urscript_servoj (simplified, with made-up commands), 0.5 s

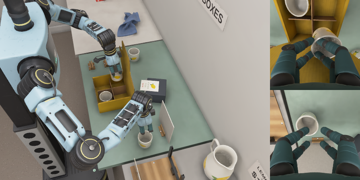R joints 45 61 -66 108 63 -76 -45, 443 -264 124, 9 4 -99, -1 100 4, 23, tips 19 -20 130, 19 20 131, -19 19 131, -19 -20 131. L joints 40 32 -62 121 46 -99 -18, 383 66 172, 14 -8 -99, 0 100 -8, 2, tips 18 10 130, 19 -8 130, -19 -9 130, -19 7 130. Torso joints 833. Base. Camera 256 -814 1107, 16 61 -78, 97 -25 0
right: servoj([0.7937, 1.0659, -1.1484, 1.8926, 1.1059, -1.3297, -0.7932])
right: rq_move(202)
right: set_thumb([0.019, -0.020, 0.130])
right: set_index([0.019, 0.020, 0.131])
right: set_middle([-0.019, 0.019, 0.131])
right: set_ring([-0.019, -0.020, 0.131])
left: servoj([0.7062, 0.5670, -1.0897, 2.1044, 0.8092, -1.7236, -0.3197])
left: rq_move(251)
left: set_thumb([0.018, 0.010, 0.130])
left: set_index([0.019, -0.008, 0.130])
left: set_middle([-0.019, -0.009, 0.130])
left: set_ring([-0.019, 0.007, 0.130])
set_torso([0.833])
set_base([0.000, 0.000, 0.0000])

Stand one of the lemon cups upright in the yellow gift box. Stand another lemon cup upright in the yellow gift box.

right: servoj([0.7928, 1.0596, -1.1506, 1.8883, 1.1015, -1.3286, -0.7911])
right: set_index([0.019, 0.019, 0.131])
right: set_middle([-0.019, 0.020, 0.131])
left: servoj([0.6808, 0.5805, -1.1099, 2.0613, 0.7772, -1.6623, -0.3497])
left: rq_move(255)
left: set_thumb([0.020, -0.003, 0.124])
left: set_index([0.017, 0.013, 0.118])
left: set_middle([-0.021, 0.010, 0.120])
left: set_ring([-0.021, -0.013, 0.118])
